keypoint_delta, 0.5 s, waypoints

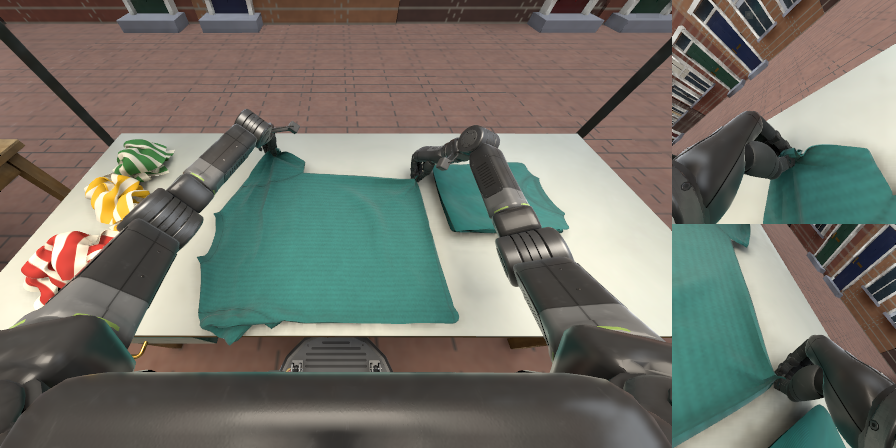R 272 546 554, -2 100 2, -64 -3 77, 0, tips 15 38 125, 22 52 126, 3 48 126, -13 47 122, -27 49 109. L -218 511 648, -3 98 17, 17 17 -97, 0, tips 15 -36 125, 20 -51 126, 2 -48 126, -12 -47 121, -28 -49 109. Base. Head 0 54. Camera 1369, 0 83 55, 100 0 0

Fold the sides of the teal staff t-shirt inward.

R500500500503501497498500503t505533484i497481491m502491494r500500500l500500500 L498501499t504466484i499520491m503510495r500499500l500500500 B500500500 E499500
